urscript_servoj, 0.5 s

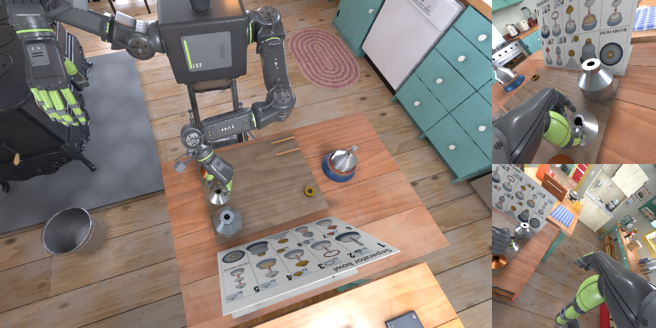R joints 7 121 31 111 -66 79 -146, 369 -327 382, 0 0 -100, 100 0 0, 96, tips 15 -12 123, 21 106 124, 4 106 125, -13 107 122, -28 104 102. L joints 81 -1 -90 80 45 -106 138, 532 -46 50, 23 -15 -96, -56 -83 0, 25, tips 15 -19 124, 15 -74 126, 6 -44 74, -10 -40 66, -21 -39 59. Torso joints 398. Base. Camera 825 -18 827, -43 10 -90, 19 98 1
servoj([0.1284, 2.1057, 0.5447, 1.9345, -1.1488, 1.3789, -2.5429]) # right
rq_move(0) # right
set_thumb([0.015, -0.012, 0.123]) # right
set_index([0.021, 0.106, 0.124]) # right
set_middle([0.004, 0.106, 0.125]) # right
set_ring([-0.013, 0.107, 0.122]) # right
set_little([-0.028, 0.104, 0.102]) # right
servoj([1.4129, -0.0166, -1.5749, 1.4030, 0.7795, -1.8456, 2.4073]) # left
rq_move(190) # left
set_thumb([0.015, -0.019, 0.124]) # left
set_index([0.015, -0.074, 0.126]) # left
set_middle([0.006, -0.044, 0.074]) # left
set_ring([-0.010, -0.040, 0.066]) # left
set_little([-0.021, -0.039, 0.059]) # left
set_torso([0.398])
set_base([0.000, 0.000, 0.0000])

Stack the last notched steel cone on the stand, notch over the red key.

servoj([0.1275, 2.1058, 0.5446, 1.9339, -1.1489, 1.3786, -2.5435]) # right
servoj([1.3959, -0.0226, -1.5841, 1.3916, 0.7665, -1.8367, 2.4159]) # left
rq_move(246) # left
set_thumb([0.015, -0.028, 0.124]) # left
set_index([0.015, -0.061, 0.124]) # left
set_middle([0.006, -0.044, 0.071]) # left
set_ring([-0.010, -0.040, 0.063]) # left
set_little([-0.021, -0.039, 0.057]) # left
set_base([0.000, 0.000, 0.0002])
